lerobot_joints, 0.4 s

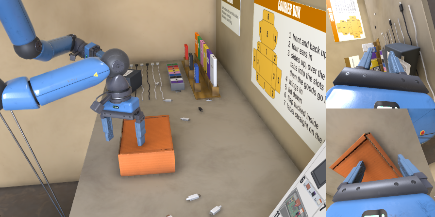R joints -19 11 91 0 -101 -47, 484 -79 80, 1 0 -100, -91 41 -1, 94. L joints 75 12 74 66 -103 -23, 366 517 129, 80 -48 -37, -20 37 -91, 46. Torso joints 719. Base. Camera 614 -985 557, -2 92 -40, 100 -1 -6
{"right_j1.pos": -18.6, "right_j2.pos": 11.0, "right_j3.pos": 90.8, "right_j4.pos": 0.0, "right_j5.pos": -101.2, "right_j6.pos": -47.2, "right_grip.pos": 100, "left_j1.pos": 75.0, "left_j2.pos": 11.6, "left_j3.pos": 73.7, "left_j4.pos": 66.5, "left_j5.pos": -103.0, "left_j6.pos": -23.1, "left_grip.pos": 49, "t1.pos": 718.8, "forward.pos": 0.0, "left.pos": 0.0, "turn_left.pos": 0.0}

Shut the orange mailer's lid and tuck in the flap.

{"right_j1.pos": -18.4, "right_j2.pos": 11.2, "right_j3.pos": 89.9, "right_j4.pos": 0.5, "right_j5.pos": -101.2, "right_j6.pos": -47.3, "right_grip.pos": 100, "left_j1.pos": 83.4, "left_j2.pos": 17.7, "left_j3.pos": 63.8, "left_j4.pos": 63.7, "left_j5.pos": -100.2, "left_j6.pos": -15.1, "left_grip.pos": 49, "t1.pos": 718.5, "forward.pos": -0.1, "left.pos": -0.1, "turn_left.pos": 0.0}
